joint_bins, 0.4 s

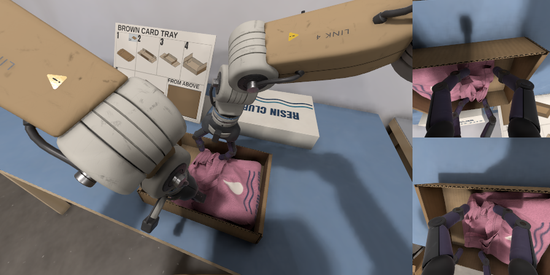R joints 121 -3 -118 84 -52 21 -67, 450 -15 851, 15 16 -97, -34 -92 -21, 44, tips 0 -30 146, 0 31 147. L joints 126 -4 -106 124 -68 1 106, 326 58 850, 33 -2 -95, 35 93 10, 43, tips 0 30 146, 0 -29 146. Torso joints 375. Base. Head 0 45. Camera 117 0 1245, 70 0 -71, 0 -100 0

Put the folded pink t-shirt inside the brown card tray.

128 128 129 129 129 127 129 89 128 128 128 128 128 128 128 128 128 127 127 129 127 88 128 128 128 128 128 128 128 128 128 128 128 128
